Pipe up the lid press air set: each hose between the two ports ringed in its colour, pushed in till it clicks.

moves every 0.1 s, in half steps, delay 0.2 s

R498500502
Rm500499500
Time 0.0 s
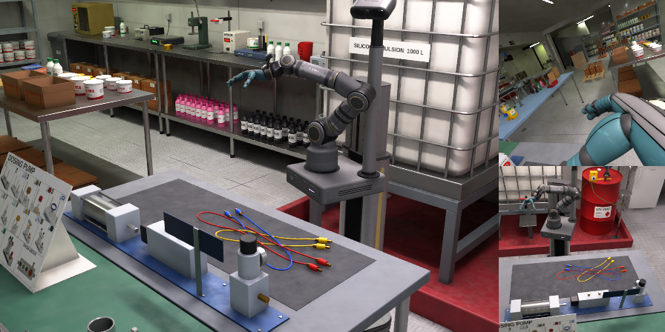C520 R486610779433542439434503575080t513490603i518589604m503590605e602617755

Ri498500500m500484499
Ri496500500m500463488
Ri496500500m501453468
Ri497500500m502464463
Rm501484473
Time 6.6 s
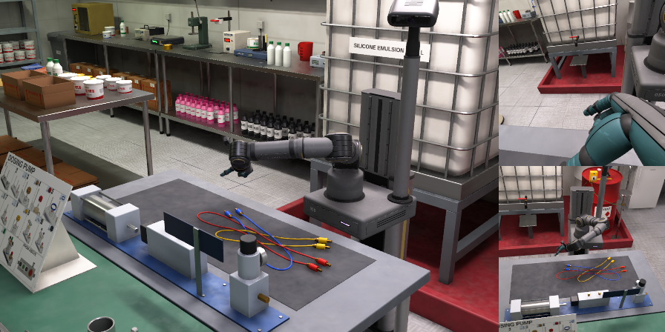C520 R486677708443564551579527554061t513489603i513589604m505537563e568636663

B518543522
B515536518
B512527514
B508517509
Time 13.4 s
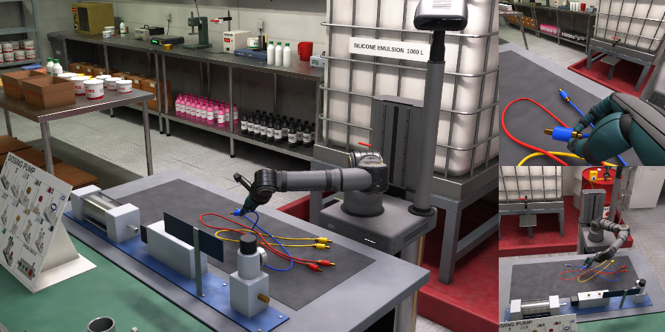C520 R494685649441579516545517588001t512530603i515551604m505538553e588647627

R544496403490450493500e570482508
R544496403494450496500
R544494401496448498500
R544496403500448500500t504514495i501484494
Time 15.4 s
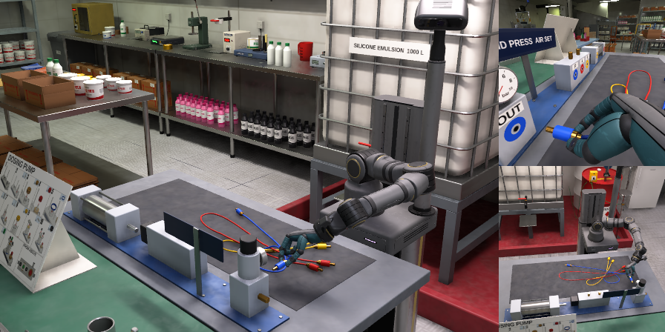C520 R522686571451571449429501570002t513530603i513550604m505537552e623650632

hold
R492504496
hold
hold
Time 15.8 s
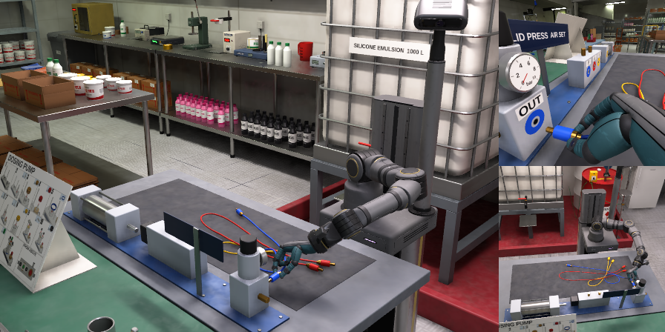C520 R518689565452570448427500568002t513530603i513550604m505537552e617654629

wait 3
R498498502
R498496502
Rt501515495
hold
hold
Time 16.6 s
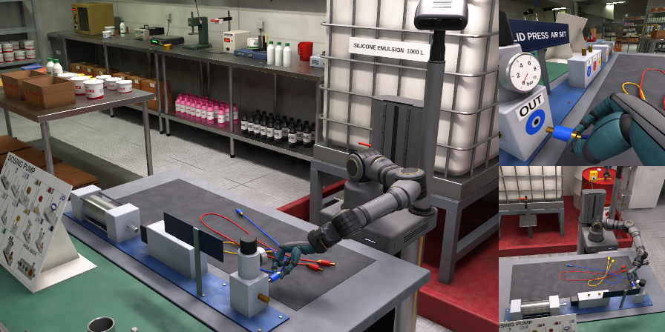C520 R518689565452570448427500568002t513530603i513550604m505537552e617654629

hold
R489500491496508506500
R479502485491512509500
R475502480491512509500
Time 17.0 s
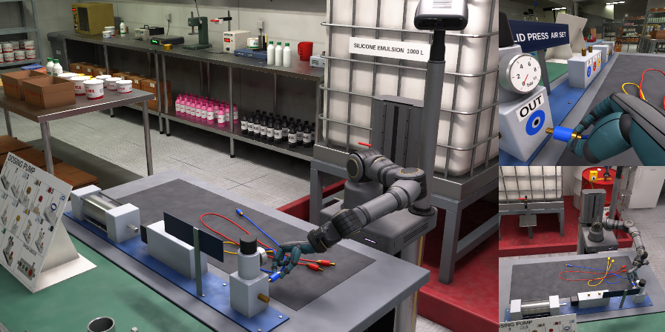C520 R518689565452570448427500568002t512530604i513550605m505537552e617654629

R479502483
R485500487
R489500491
R490498493
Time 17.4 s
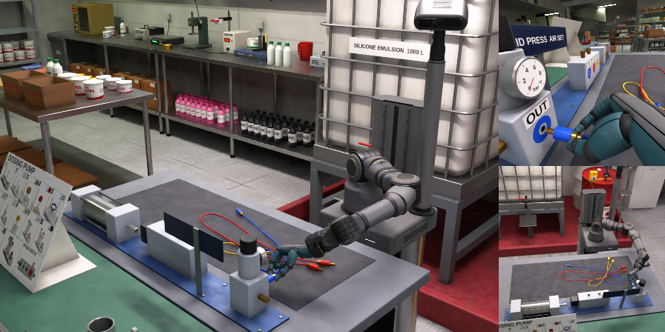C520 R515689562446566448431500572002t512530604i513551605m505537552e613658627

R490498493498500500500
hold
hold
hold
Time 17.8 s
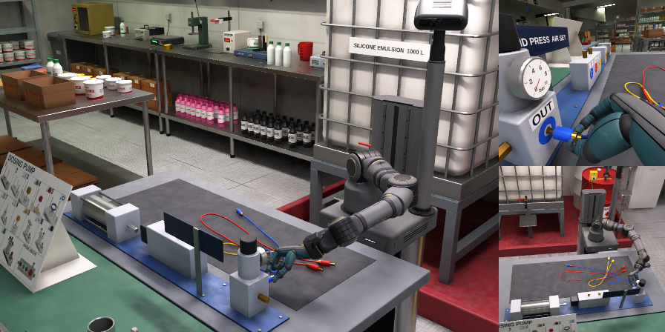C520 R513689561445566448431500572002t512530604i513551605m505537552e610658627

hold
R494502494t504523490i504477489
R491502487498500502500t505526487i506474486
R487504483t505528486i506472485
R487502479
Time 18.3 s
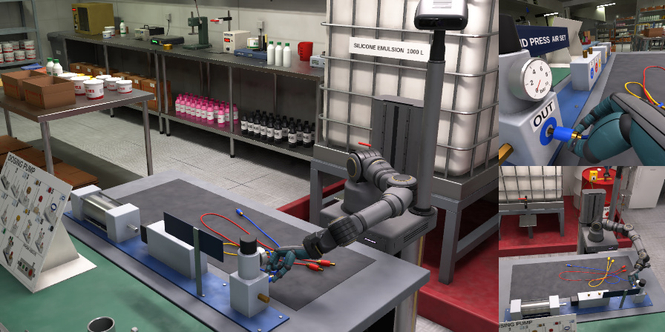C520 R513689561445565447431500572001t512530604i513551605m505537552e610658627

R487502479
R489502481
R489502479
R487504477e476518495
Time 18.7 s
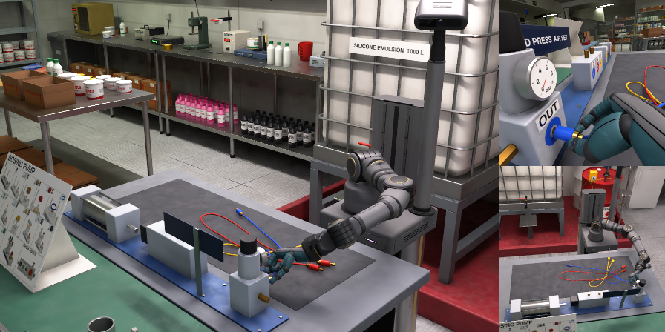C520 R512689559445565448431500573001t512531603i513551604m505537552e607659626

hold
R487504481
R491504489
R500500498
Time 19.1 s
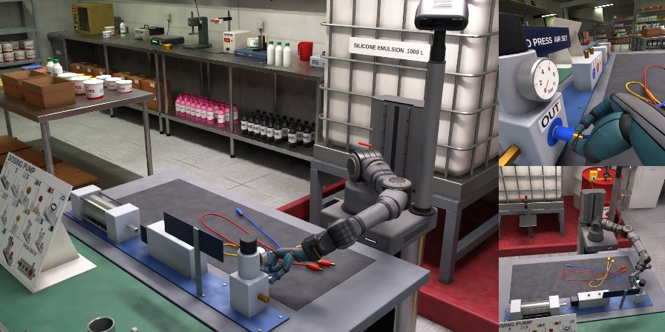C520 R512689559444564448432500573000t511531603i513551605m505537552e605661626

R502502502
R502500506
hold
hold
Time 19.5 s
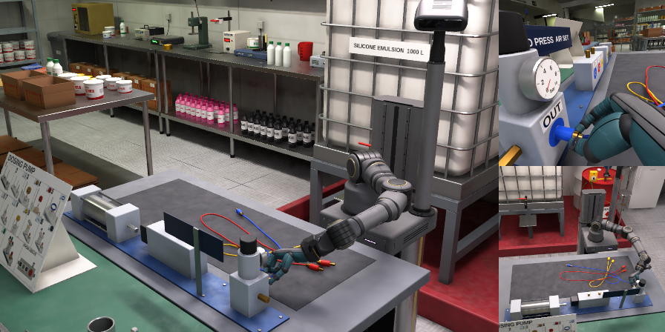C520 R511689558444564447431500573000t512531603i513551605m505537552e606661626

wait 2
Rt502521490i504478490
R500496502t500508498i501492498
R506484506t500499500i500501500
R513464517t500499500
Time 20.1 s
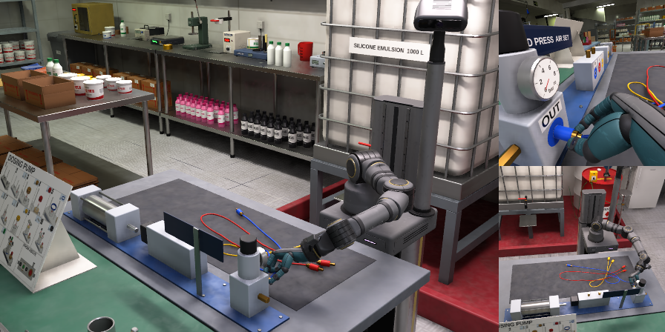C520 R511689559445564447431500572001t513531603i514551605m505537552e607661626

R526438534496506498500t500498500i500501500
R535418550494512494500t500497500i500502500
R540408569489520487500t500493500i499504500m500499504
R543404585485528483500m500499503
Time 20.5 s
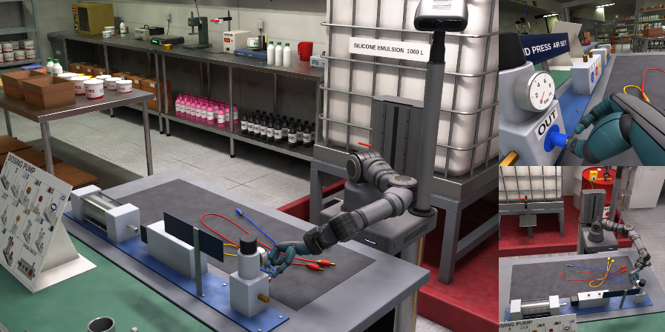C520 R514684561445564447431501573003t512529604i513552605m505537552e610659627

R542406597481534481500m500499506
R544408603481538481500t500497501m500500504
R543414609483540485500i500501501
R545424615487540487500m500500502
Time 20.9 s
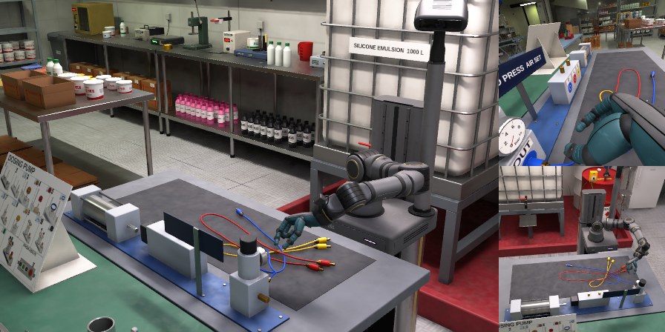C520 R521669574443565450443512581010t512523604i512556605m505536557e619649631

R547444621491540489500m500500502
R548466625495540492500
R550500627500540494500m500500502
R548528625506540496500m500500502
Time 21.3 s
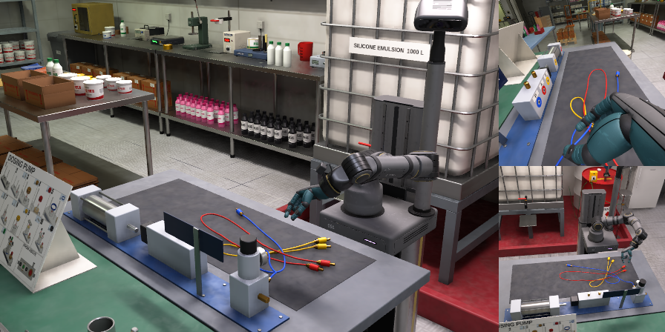C520 R528658592438565457462522590013t512521605i513557606m505536560e627642636

R547554619512540499500
R543570613516538499500m500501501
R543578611520538499500
R541580611524538497500
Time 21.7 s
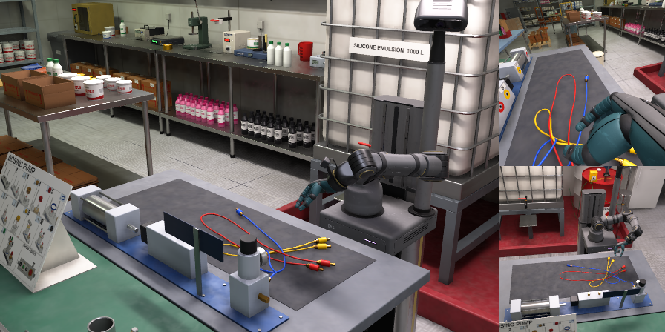C520 R536662611432567472481521596013t512521605i513557606m505536562e636645642

R541572609524534497500
R538562605522530497500e531552524
R533548590516520497500
R526534572510512499500
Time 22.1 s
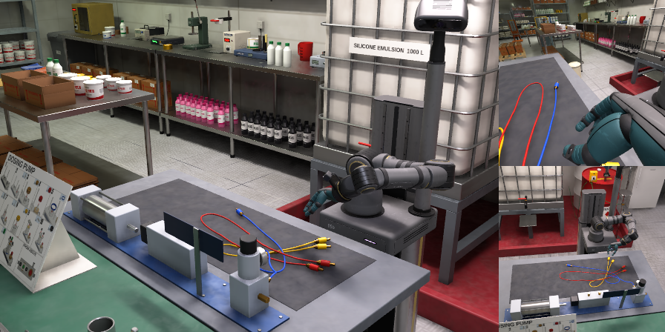C520 R542674628429570493500509600013t512521605i513557606m505537562e642653646

R515520547
hold
R501504510
hold
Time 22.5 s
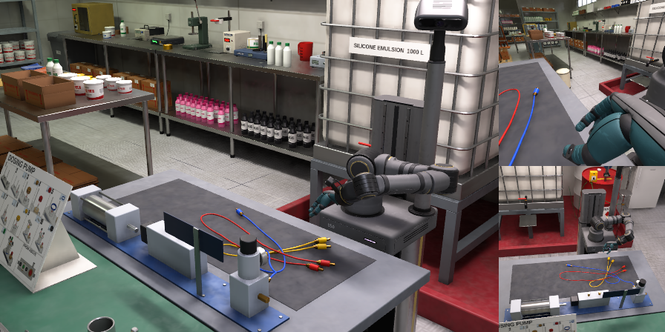C520 R547680639429570502506504600013t512521605i513557606m505537562e647658650

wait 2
B500499500
B500493500
B500482500
B501468499
